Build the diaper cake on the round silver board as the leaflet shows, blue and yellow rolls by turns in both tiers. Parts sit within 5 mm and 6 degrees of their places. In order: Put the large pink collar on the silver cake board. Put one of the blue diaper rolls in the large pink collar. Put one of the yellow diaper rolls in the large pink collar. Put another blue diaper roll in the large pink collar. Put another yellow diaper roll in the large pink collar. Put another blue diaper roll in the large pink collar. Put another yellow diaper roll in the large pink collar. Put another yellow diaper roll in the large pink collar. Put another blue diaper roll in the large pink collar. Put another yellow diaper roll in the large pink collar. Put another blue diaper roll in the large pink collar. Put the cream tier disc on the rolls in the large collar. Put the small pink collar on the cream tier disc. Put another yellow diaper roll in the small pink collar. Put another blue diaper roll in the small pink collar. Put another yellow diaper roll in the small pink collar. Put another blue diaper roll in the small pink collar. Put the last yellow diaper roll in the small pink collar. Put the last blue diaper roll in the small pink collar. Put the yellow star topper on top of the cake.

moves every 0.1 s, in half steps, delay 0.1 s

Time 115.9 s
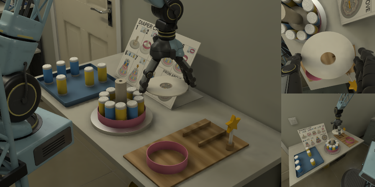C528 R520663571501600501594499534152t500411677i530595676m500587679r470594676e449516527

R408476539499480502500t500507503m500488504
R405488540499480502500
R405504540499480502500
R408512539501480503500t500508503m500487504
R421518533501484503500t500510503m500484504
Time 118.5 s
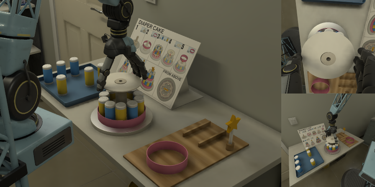C528 R480668588500600501580499560152t500411677i530594676m500587679r470594676e434512528

R500532500
R500542500
R501542498501500498500
R499536497
R500528500
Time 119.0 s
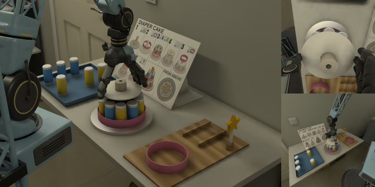C528 R480678588500600501580499560152t500411677i530594676m500587679r470594676e437515533

R500524500t500509503m500483505
R501520498
R501510498
hold
hold
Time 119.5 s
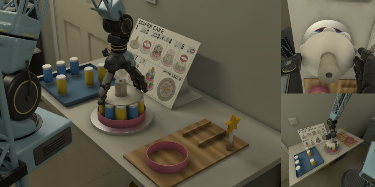C528 R480683588500600501580499560152t500411677i530594676m500587679r470594676e439517537

Rt500494497i500507497m500507497r500507497
Rt500489495i500515492m500511496r500515492
Rt500488494i500515492m500513495r500515492
R500500500t500492496i500512493m500509496r500512493
Rt500499499i500508496m500503498r500508495
Rt500502501i500506496m500499500r500506497
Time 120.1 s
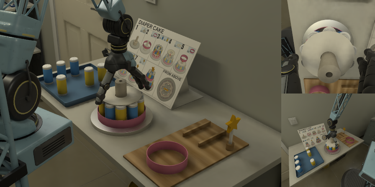C528 R480683588500600501580499560152t500399672i530611667m500600674r470611667e439517537

hold
Rt500502501i500501499
Rr500500499
Rr500502498
Rr500500499
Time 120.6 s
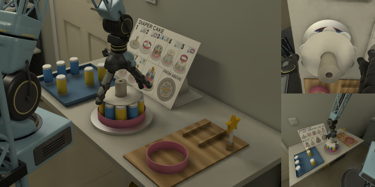C528 R480683588500600501580499560152t500402673i530616664m500598674r470615665e439517537

hold
R500496500r500499501
R501480498
R504462493
R514462473
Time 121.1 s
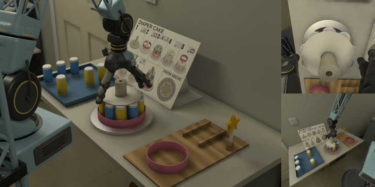C528 R480680588501600501580499560152t500403673i530616664m500598674r470616664e437515534

R528474451
R540496431
R545514420499502502500
R550522416
R551524414498502499500
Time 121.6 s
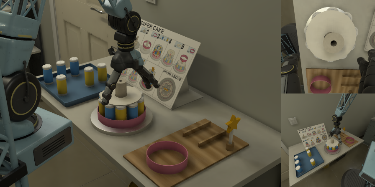C528 R488677574500600502580499559152t500403673i530616664m500598674r470616664e440513526

R548524414
R548524414
R550524416e536508484
R548522414498502499500e538508484
R548522414e542508477
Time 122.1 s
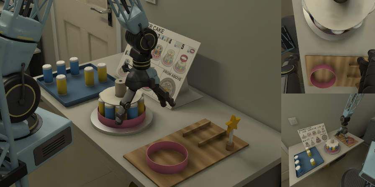C528 R502684550500600501581499559152t500403673i530616664m500598674r470616664e451514521

R549522413e546512474
R548524414
R546522422498502499500
R540518431
R533516443
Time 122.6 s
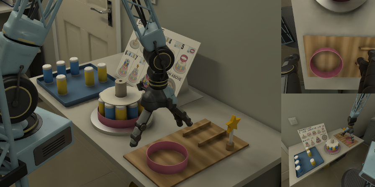C528 R515690527501600501582499558152t500403673i530616664m500598674r470616664e464517513

R525512456
R517508468
R508504484
hold
R500500500
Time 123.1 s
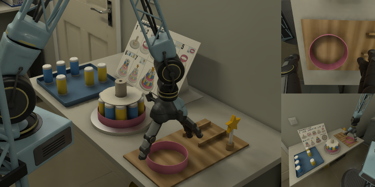C528 R521693517501600501582499558152t500403673i530616664m500598674r470616664e470519508

hold
R500502500t500507503i500509492m500490504r500509492
R499514502t500510503m500487504
R500530504t500511505i500505496m500483507r500505496
R501536503t500502501i500503498m500497501r500503498
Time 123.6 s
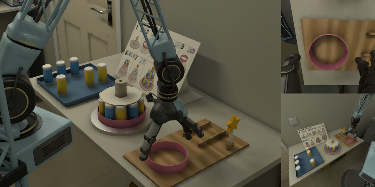C528 R521695517501600501582499558152t500410676i530623658m500588678r470623658e473521509

R502534501t500501500m500499500
R500524500t500509503i500496503m500486503r500497503
R500516500t500499499i500499500m500502499r500500499
R500508500t500500499i500501499m500501499r500500499
Rt500504501i500497503m500494501r500498501
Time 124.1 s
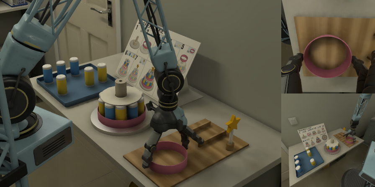C528 R521702517501600501582499558139t500415678i530621660m500578681r470623659e478525510

Rt500508502i500492506m500487503r500495504
Rt500498499i500501499m500505498r500505496
Rt500495498m500510497r500511491
Rt500499499m500503499r500509492
Rt500513503i500498502m500479504r500501499
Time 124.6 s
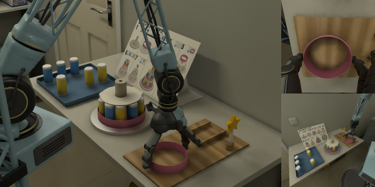C528 R521702517501600501582499558145t500414677i530622659m500582679r470620661e478525510

R500498500t500501499i500501499m500501499r500501499
Rt500500499m500506498
Rt500508501i500499501m500489502r500498501
Rt500521504i500492506m500466504r500493506
R499498502t500530504i500493506m500452502r500492506
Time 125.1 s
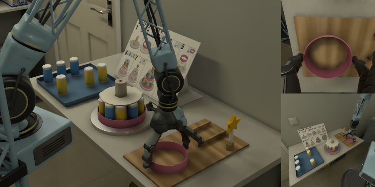C528 R521702517501600501582499558138t500418677i530624658m500580680r470623658e478525510

R492484509500498500500i500492506m500456501r500492506
R486468522500496500500t500528502i500492506m500459500r500492506
R479450534500494500500t500526502i500492505m500462500r500492505
R477438542500492500500t500522502i500492505m500465501r500492505
R472428549500490500500t500518502i500492505m500470502r500492505
